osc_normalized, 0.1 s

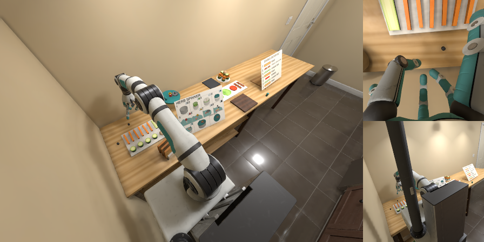R 792 34 1012, 1 0 -100, 85 52 1, 28, tips 0 -22 146, 112 -36 129, 13 18 146, -13 17 147, -113 -37 129. Base. Camera 5 143 1740, 50 -36 -79, -59 -81 0

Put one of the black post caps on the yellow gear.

[0.002, 0.092, -0.107, 0.015, -0.008, -0.131, 0.64, 0.000, 0.000, 0.000, 0.000, 0.000, 0.000, 0.000, 0.000, 0.000, 0.000, 0.000, 0.000, 0.000, 0.000, 0.000, 0.000, 0.000, 0.000]
